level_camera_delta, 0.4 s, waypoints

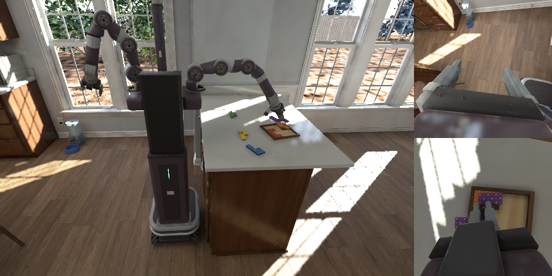R 554 667 1443, 52 79 34, 54 1 -84, 13. L -741 461 1362, -41 73 55, 91 40 14, 94. Base. Camera 769, 1 51 86, 100 -1 0

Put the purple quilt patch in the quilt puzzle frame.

R538523452500515499487 L500500500 B500500500
